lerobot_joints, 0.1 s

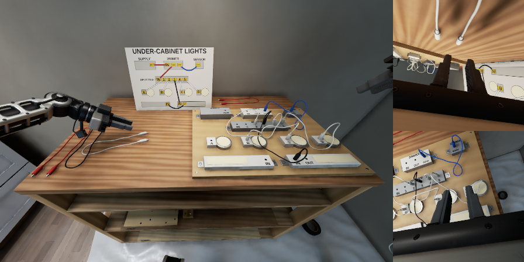R joints 121 70 -101 92 -89 75 17, 531 -401 255, 57 5 -82, 9 -100 -1, 26. L joints 73 76 -84 83 -41 55 -76, 500 350 64, 39 -69 -61, 87 49 0, 26. Torso joints 399. Base. Head 8 41. Camera 124 13 400, 75 11 -66, 15 -99 0
{"right_j1.pos": 121.4, "right_j2.pos": 70.4, "right_j3.pos": -100.7, "right_j4.pos": 91.5, "right_j5.pos": -88.5, "right_j6.pos": 75.2, "right_j7.pos": 16.8, "right_grip.pos": 23, "left_j1.pos": 73.3, "left_j2.pos": 76.3, "left_j3.pos": -84.4, "left_j4.pos": 83.0, "left_j5.pos": -41.1, "left_j6.pos": 55.1, "left_j7.pos": -75.6, "left_grip.pos": 24, "t1.pos": 398.7, "forward.pos": 0.0, "left.pos": 0.0, "turn_left.pos": 0.0, "pan.pos": 8.5, "tilt.pos": 41.1}

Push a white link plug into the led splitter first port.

{"right_j1.pos": 121.4, "right_j2.pos": 70.4, "right_j3.pos": -100.8, "right_j4.pos": 91.6, "right_j5.pos": -88.6, "right_j6.pos": 75.2, "right_j7.pos": 16.9, "right_grip.pos": 23, "left_j1.pos": 70.2, "left_j2.pos": 75.6, "left_j3.pos": -84.3, "left_j4.pos": 81.7, "left_j5.pos": -37.9, "left_j6.pos": 53.4, "left_j7.pos": -80.1, "left_grip.pos": 24, "t1.pos": 398.8, "forward.pos": 0.0, "left.pos": 0.0, "turn_left.pos": 0.0, "pan.pos": 8.5, "tilt.pos": 41.1}
